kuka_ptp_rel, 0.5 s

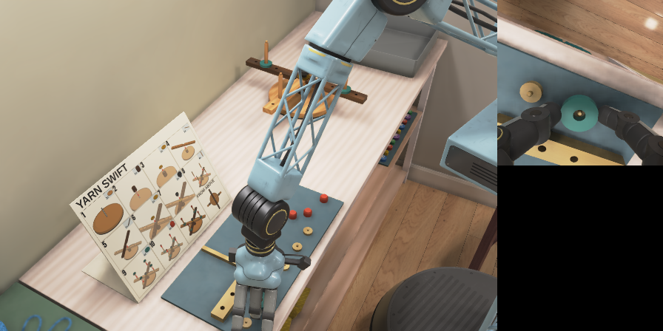R joints -56 57 17 96 -28 32 -36, 310 646 30, 0 0 -100, -59 81 0, 37, tips 0 -32 175, 30 113 167, 0 28 177, -30 115 165. Torso joints 580. Base. Camera -171 1125 1006, 55 -52 -65, -69 -73 -1

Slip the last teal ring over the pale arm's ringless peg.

PTP_REL {A1 1.40, A2 -3.04, A3 1.15, A4 1.54, A5 0.62, A6 1.64, A7 -0.88}
GRIP(22.6)
SET_index({index_x 0.0, index_y -6.5, index_z 4.0})
SET_ring({ring_x 0.0, ring_y -12.1, ring_z 7.2})
